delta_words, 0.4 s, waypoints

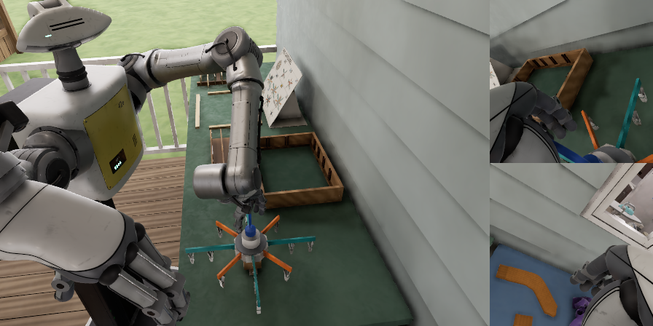R -140 305 196, 0 100 0, 99 0 -17, 104, tips 9 -10 133, 25 112 135, 7 113 135, -11 113 131. L -12 667 641, 0 100 0, -58 0 -82, 72, tips 11 -7 134, 25 -95 136, 6 -95 135, -11 -95 132. Base. Camera 852, -2 59 80, 100 4 0

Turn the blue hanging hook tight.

R right 0 tipaway 0 L left 3 up 25 away 22 ccw 3 close 1t500500500i500500500m500500500r500500500 B500500500
